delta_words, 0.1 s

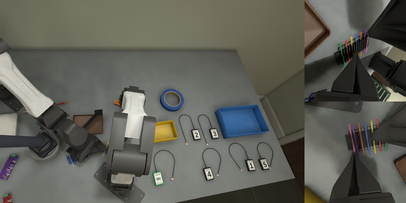R 12 778 207, -14 96 -23, -96 -7 26, 1. L -38 782 192, 60 72 -35, 60 -69 -41, 0. Camera 1578, 17 87 47, 98 -19 0

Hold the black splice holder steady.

R left 1 tipaway 0 open 6 L right 0 tipaway 0
